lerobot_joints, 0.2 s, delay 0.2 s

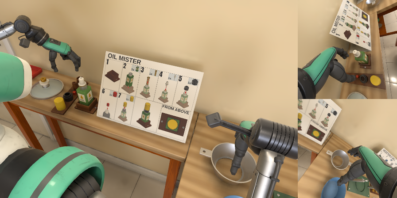R joints -23 68 75 113 85 -98 1, 352 -510 246, 0 0 -100, 100 0 0, 96, tips 15 -12 123, 21 106 124, 4 106 125, -13 107 122, -28 104 102. L joints 96 69 -69 109 103 -71 -12, 489 207 203, 1 -1 -100, -60 80 -1, 70, tips 15 -4 125, 24 -90 126, 7 -89 125, -10 -40 66, -21 -39 59. Torso joints 230. Base. Camera -27 -414 705, 67 30 -68, 43 -90 3
{"right_j1.pos": -23.3, "right_j2.pos": 67.6, "right_j3.pos": 75.0, "right_j4.pos": 112.8, "right_j5.pos": 84.5, "right_j6.pos": -97.8, "right_j7.pos": 1.1, "right_grip.pos": 100, "right_thumb_x.pos": 14.9, "right_thumb_y.pos": -12.0, "right_thumb_z.pos": 123.1, "right_index_x.pos": 21.1, "right_index_y.pos": 105.6, "right_index_z.pos": 124.2, "right_middle_x.pos": 3.9, "right_middle_y.pos": 106.3, "right_middle_z.pos": 125.3, "right_ring_x.pos": -12.6, "right_ring_y.pos": 106.7, "right_ring_z.pos": 121.6, "right_little_x.pos": -28.2, "right_little_y.pos": 104.3, "right_little_z.pos": 102.2, "left_j1.pos": 96.1, "left_j2.pos": 68.6, "left_j3.pos": -69.3, "left_j4.pos": 108.8, "left_j5.pos": 103.4, "left_j6.pos": -71.3, "left_j7.pos": -12.4, "left_grip.pos": 73, "left_thumb_x.pos": 14.7, "left_thumb_y.pos": -4.1, "left_thumb_z.pos": 124.6, "left_index_x.pos": 23.5, "left_index_y.pos": -89.6, "left_index_z.pos": 125.8, "left_middle_x.pos": 6.5, "left_middle_y.pos": -89.4, "left_middle_z.pos": 125.4, "left_ring_x.pos": -9.8, "left_ring_y.pos": -40.3, "left_ring_z.pos": 65.6, "left_little_x.pos": -21.1, "left_little_y.pos": -38.9, "left_little_z.pos": 59.3, "t1.pos": 230.4, "forward.pos": 0.0, "left.pos": 0.0, "turn_left.pos": 0.0}

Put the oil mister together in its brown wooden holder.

{"right_j1.pos": -23.3, "right_j2.pos": 67.7, "right_j3.pos": 75.0, "right_j4.pos": 112.8, "right_j5.pos": 84.5, "right_j6.pos": -97.8, "right_j7.pos": 1.1, "right_grip.pos": 100, "right_thumb_x.pos": 14.9, "right_thumb_y.pos": -12.0, "right_thumb_z.pos": 123.1, "right_index_x.pos": 21.1, "right_index_y.pos": 105.6, "right_index_z.pos": 124.3, "right_middle_x.pos": 3.9, "right_middle_y.pos": 106.3, "right_middle_z.pos": 125.3, "right_ring_x.pos": -12.6, "right_ring_y.pos": 106.7, "right_ring_z.pos": 121.6, "right_little_x.pos": -28.2, "right_little_y.pos": 104.3, "right_little_z.pos": 102.2, "left_j1.pos": 87.0, "left_j2.pos": 75.5, "left_j3.pos": -71.2, "left_j4.pos": 109.9, "left_j5.pos": 103.0, "left_j6.pos": -63.5, "left_j7.pos": -20.8, "left_grip.pos": 73, "left_thumb_x.pos": 14.8, "left_thumb_y.pos": -3.3, "left_thumb_z.pos": 124.6, "left_index_x.pos": 23.5, "left_index_y.pos": -89.8, "left_index_z.pos": 125.8, "left_middle_x.pos": 6.5, "left_middle_y.pos": -89.7, "left_middle_z.pos": 125.4, "left_ring_x.pos": -9.9, "left_ring_y.pos": -40.4, "left_ring_z.pos": 65.7, "left_little_x.pos": -21.0, "left_little_y.pos": -39.6, "left_little_z.pos": 58.6, "t1.pos": 230.4, "forward.pos": 0.0, "left.pos": -0.1, "turn_left.pos": 0.0}
